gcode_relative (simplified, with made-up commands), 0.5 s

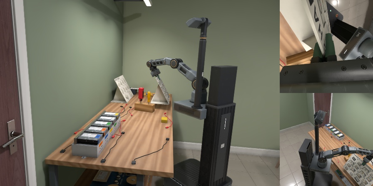R 598 18 287, -34 -36 -87, -61 -62 49, 3. Base. Camera -1139 1534 598, 79 -58 -20, -58 -81 3

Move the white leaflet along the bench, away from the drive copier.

G91 G1 X-0.1 Y-0.4 Z-50.3 A-0.3 B0.2 C0.1 S0.3
